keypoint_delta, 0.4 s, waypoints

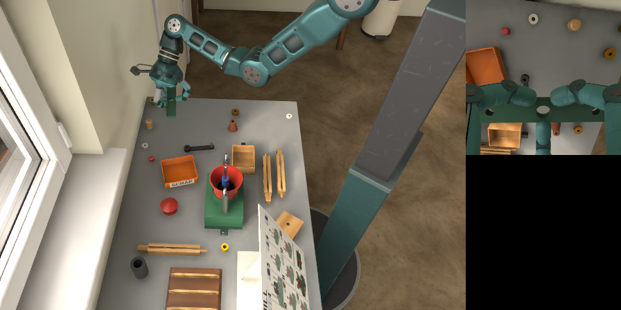R -190 849 909, -8 100 1, 42 3 91, 29, tips 0 -17 136, 15 9 136, -29 17 136. Base. Camera 1042, 2 78 63, 100 -3 0

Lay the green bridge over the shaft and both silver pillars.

R582469376506500516496500487t500503498i494496496m510494496 B500500500
